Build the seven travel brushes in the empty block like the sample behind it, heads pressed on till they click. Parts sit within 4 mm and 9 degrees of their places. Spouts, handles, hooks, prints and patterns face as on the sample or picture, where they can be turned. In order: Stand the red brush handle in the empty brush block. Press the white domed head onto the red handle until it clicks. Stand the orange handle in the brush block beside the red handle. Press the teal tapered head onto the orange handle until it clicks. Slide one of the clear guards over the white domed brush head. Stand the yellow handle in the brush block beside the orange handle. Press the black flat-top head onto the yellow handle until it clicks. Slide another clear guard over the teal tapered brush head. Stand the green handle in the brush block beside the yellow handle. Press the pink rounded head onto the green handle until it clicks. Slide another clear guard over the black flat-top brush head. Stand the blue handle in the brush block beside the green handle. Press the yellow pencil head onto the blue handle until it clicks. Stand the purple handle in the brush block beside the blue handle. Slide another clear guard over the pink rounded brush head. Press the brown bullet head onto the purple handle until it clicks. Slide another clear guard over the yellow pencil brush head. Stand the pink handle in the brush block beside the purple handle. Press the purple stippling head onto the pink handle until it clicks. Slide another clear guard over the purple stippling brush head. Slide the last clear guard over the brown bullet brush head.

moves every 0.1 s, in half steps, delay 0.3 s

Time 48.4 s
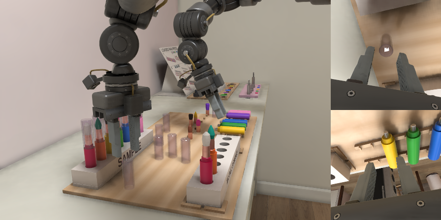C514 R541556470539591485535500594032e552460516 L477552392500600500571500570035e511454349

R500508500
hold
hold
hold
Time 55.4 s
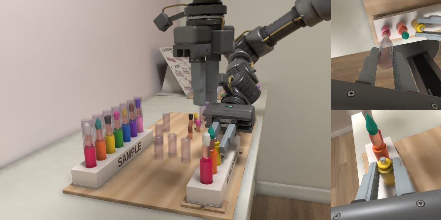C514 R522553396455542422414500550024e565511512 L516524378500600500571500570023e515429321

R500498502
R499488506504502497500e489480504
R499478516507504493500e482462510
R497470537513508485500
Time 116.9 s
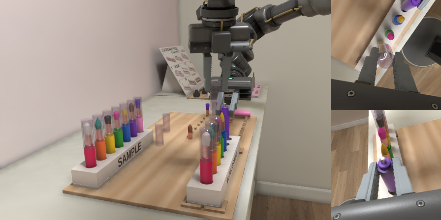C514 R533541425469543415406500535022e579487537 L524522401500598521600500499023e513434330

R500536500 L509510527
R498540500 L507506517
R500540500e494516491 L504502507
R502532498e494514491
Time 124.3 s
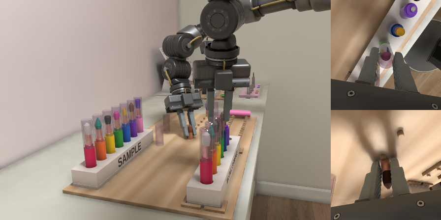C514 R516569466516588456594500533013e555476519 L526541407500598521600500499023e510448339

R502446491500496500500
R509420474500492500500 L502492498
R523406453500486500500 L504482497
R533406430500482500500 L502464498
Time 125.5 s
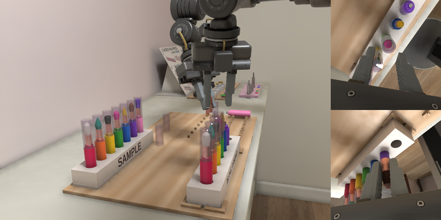C514 R528542439525588461584500554013e549461512 L525531403500598521600500499033e511441333

hold
hold
hold
hold
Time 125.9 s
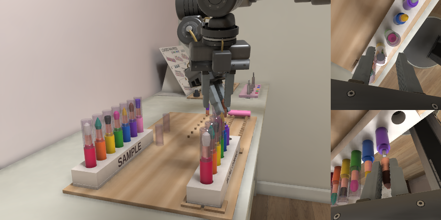C514 R534542426530588464577500563013e543462503 L524531401500598521600500499033e511440331

R500502498
R498504498498500498500
R500512500
R500518502
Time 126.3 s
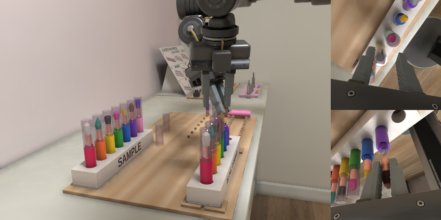C514 R534542426530588464577500564013e543462503 L524531401500598521600500499033e511440331

R500522500
R500524500
R500526498
R500532500
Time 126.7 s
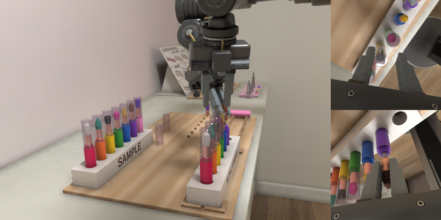C514 R534544426530588463577500564013e543464503 L524531401500598521600500499033e511440331

R500534500502500502500
R500536502
hold
hold
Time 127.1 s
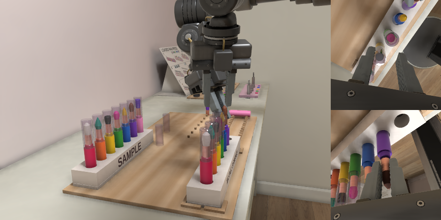C514 R534546426531587462577501564013e543466503 L525530401500598521600501499033e511440331

R502520502
R502510502
R500500502
R500490502
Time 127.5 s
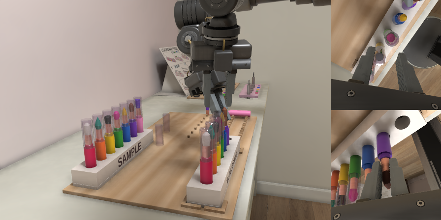C514 R534547426531587462577501564013e543466502 L525531401500598521600500499033e511440331

hold
hold
R500496500
R500498500
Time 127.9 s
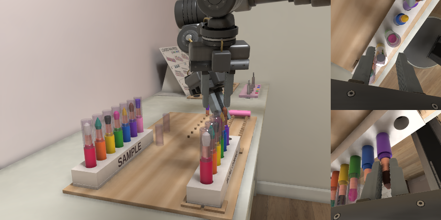C514 R534546426530588463577500564013e543466503 L524531401500598521600500499033e511440331

hold
hold
R500506500
R500510500500500500515
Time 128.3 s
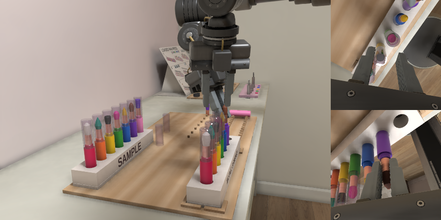C514 R534546426530588463577500564013e543465503 L524531401500598521600500499033e511440331

R500510500
hold
hold
R502498498
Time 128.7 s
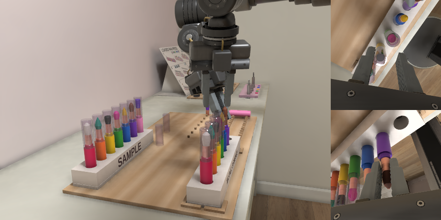C514 R534547426530588463577500564021e543466502 L524531401500598521600500499033e511440331

R502490498
R500476500
R500452502
R502436508500498500500
R509442525500494500500
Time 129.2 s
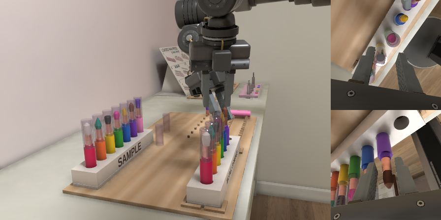C514 R534547426530588463577500564028e543466502 L524531401500598521600500499033e511440331

R513462546500490500505e520462531 L500498500500498502500
R521484573502486500500 L497492505500494502500
R526496597502484502500 L491488516502490502500
R530500610502484502500 L477496539504480501500
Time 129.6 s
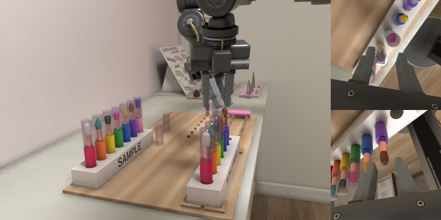C514 R534536428530588464576501565028e544459505 L524531401500598521600500499033e511440331

R533500614500484502500 L464510564509470502503
R533500614500484500500 L452524587511462504500
R531502614502482500500e551480553 L444530599511460506500
R531500614502482500500e552466547 L439532604511458506500
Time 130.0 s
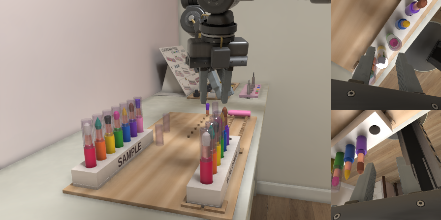C514 R539534444533589468569500572033e551455515 L522529404498597522600501506033e511440333

R531500612502484502500e553460542 L439532604511458506500
R531500612502484502500e555470542 L439534604513458505500
R531500612502484502500e555478540 L440532606513460505500
R531502614502482502500 L441532602511460506500
